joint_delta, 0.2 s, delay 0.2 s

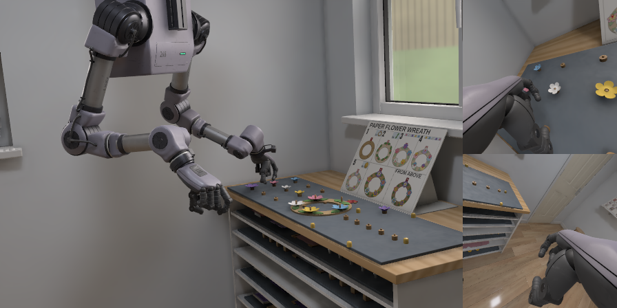R joints -31 2 125 -5 -58 11, 305 -290 149, 0 0 -100, 99 -15 0, 22, tips 15 21 109, 23 73 110, 5 43 74, -11 40 66, -27 37 59. L joints -34 20 100 -21 -72 107, 189 482 59, 0 -1 -100, -2 -100 1, 32, tips 15 -14 110, 24 -79 111, 5 -43 74, -11 -40 66, -27 -38 59. Torso joints 654. Base. Camera 904 -1498 519, -40 90 -16, 92 39 -7

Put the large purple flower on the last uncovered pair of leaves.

R500499500499500500499t500500500i500499500m500500500r500500499l500501499 L427585500608460683499t500500500i500500500m500500500r500500500l500500500 B500500500
